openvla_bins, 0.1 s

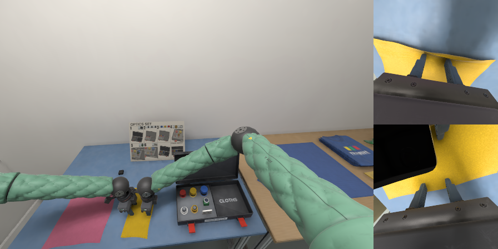R -207 469 776, -7 83 55, 1 -55 83, 44. L -300 468 776, 11 83 55, 0 -55 84, 44. Base. Camera 836, 0 -83 -55

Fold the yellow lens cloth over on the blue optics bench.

128 128 128 128 128 128 83 128 128 128 128 128 128 79 128 128 128
